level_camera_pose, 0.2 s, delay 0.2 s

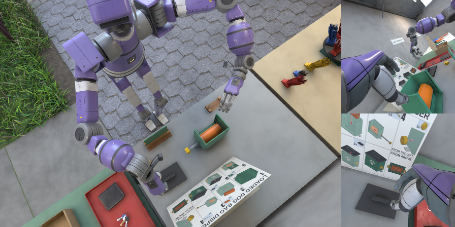R -118 1045 100, 5 95 30, 37 26 -89, 29, tips 15 25 124, 24 68 126, 6 69 125, -10 40 66. L 174 1007 437, -29 74 -60, 32 67 67, 63, tips 15 -7 124, 21 -86 126, 4 -86 125, -12 -86 122. Base. Camera 2037, -7 93 37, 100 7 0
R470761275505595530537526411029t500500500i500500500m500500500r500500500 L543752359471574440532567567063t500500500i500500500m500500500r500500500 B500500500

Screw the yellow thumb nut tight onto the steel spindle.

R471761275505595530537526411028t500499500 L544752359471574440532567567063i500501500 B516460467
